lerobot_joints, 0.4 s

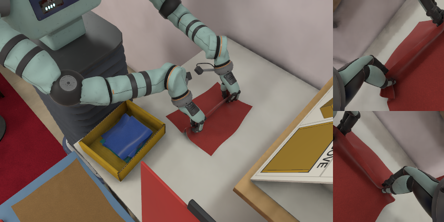R joints 64 2 -72 58 46 -81 103, 521 91 32, -2 0 -100, 100 -3 -2, 0, tips 12 34 106, 20 42 106, 3 42 105. L joints 23 28 -17 87 42 -70 35, 538 261 23, 2 0 -100, -99 12 -2, 0, tips 11 -29 105, 15 -40 104, 2 -38 105. Torso joints 314. Base. Camera 773 -317 780, -40 43 -81, 74 67 -1
{"right_j1.pos": 63.9, "right_j2.pos": 1.7, "right_j3.pos": -72.4, "right_j4.pos": 57.8, "right_j5.pos": 45.8, "right_j6.pos": -81.3, "right_j7.pos": 103.4, "right_grip.pos": 0, "right_thumb_x.pos": 12.4, "right_thumb_y.pos": 34.1, "right_thumb_z.pos": 105.8, "right_index_x.pos": 20.0, "right_index_y.pos": 42.4, "right_index_z.pos": 105.6, "right_middle_x.pos": 3.0, "right_middle_y.pos": 42.0, "right_middle_z.pos": 105.3, "left_j1.pos": 22.6, "left_j2.pos": 28.4, "left_j3.pos": -16.7, "left_j4.pos": 87.3, "left_j5.pos": 42.2, "left_j6.pos": -70.4, "left_j7.pos": 35.0, "left_grip.pos": 0, "left_thumb_x.pos": 11.4, "left_thumb_y.pos": -28.5, "left_thumb_z.pos": 104.9, "left_index_x.pos": 14.6, "left_index_y.pos": -39.9, "left_index_z.pos": 104.4, "left_middle_x.pos": 2.2, "left_middle_y.pos": -37.8, "left_middle_z.pos": 105.3, "t1.pos": 313.8, "forward.pos": 0.0, "left.pos": 0.0, "turn_left.pos": 0.0}

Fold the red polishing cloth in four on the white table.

{"right_j1.pos": 65.3, "right_j2.pos": 2.6, "right_j3.pos": -73.2, "right_j4.pos": 59.7, "right_j5.pos": 47.9, "right_j6.pos": -82.7, "right_j7.pos": 104.7, "right_grip.pos": 1, "right_thumb_x.pos": 14.6, "right_thumb_y.pos": 52.5, "right_thumb_z.pos": 99.1, "right_index_x.pos": 16.8, "right_index_y.pos": 31.4, "right_index_z.pos": 100.9, "right_middle_x.pos": 3.9, "right_middle_y.pos": 37.9, "right_middle_z.pos": 102.9, "left_j1.pos": 22.5, "left_j2.pos": 28.7, "left_j3.pos": -16.5, "left_j4.pos": 88.4, "left_j5.pos": 42.7, "left_j6.pos": -71.6, "left_j7.pos": 35.5, "left_grip.pos": 0, "left_thumb_x.pos": 14.3, "left_thumb_y.pos": -45.6, "left_thumb_z.pos": 99.1, "left_index_x.pos": 16.6, "left_index_y.pos": -29.1, "left_index_z.pos": 99.5, "left_middle_x.pos": 3.7, "left_middle_y.pos": -32.9, "left_middle_z.pos": 102.7, "t1.pos": 313.0, "forward.pos": 0.2, "left.pos": 0.1, "turn_left.pos": 0.0}
